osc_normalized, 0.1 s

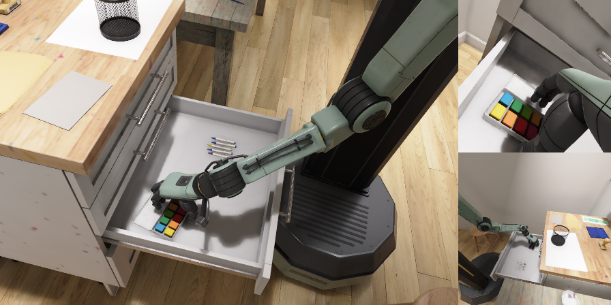R 394 -473 486, -1 -4 -100, -9 -99 4, 80, tips 19 6 149, 31 105 150, 8 106 150, -13 48 80. Camera 818 -251 1354, -61 -13 -78, -33 94 10

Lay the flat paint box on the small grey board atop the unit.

[0.002, -0.002, -0.013, 0.000, 0.000, 0.000, -0.40, 0.000, 0.000, 0.000, 0.000, 0.000, 0.000, 0.000, 0.000, 0.000, 0.000, 0.000, 0.000]
